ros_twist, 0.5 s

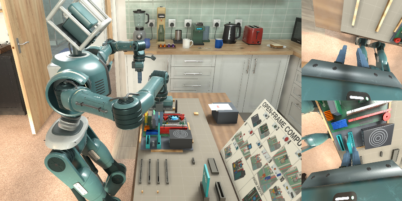R 394 -135 135, 0 0 -100, 100 0 0, 6. L 284 327 163, 0 0 -100, 0 -100 0, 31. Base. Camera 376 -1080 683, -2 91 -42, 100 2 0

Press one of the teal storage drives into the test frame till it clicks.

right_twist: {linear: {x: 0.003, y: -0.001, z: -0.022}, angular: {x: -0.02, y: 0.01, z: 0.00}}
right_gripper: {position: 0.000}
left_twist: {linear: {x: 0.000, y: 0.000, z: 0.000}, angular: {x: 0.00, y: 0.00, z: 0.00}}
left_gripper: {position: 0.031}
cmd_vel: {linear: {x: 0.000, y: 0.000}, angular: {z: 0.000}}
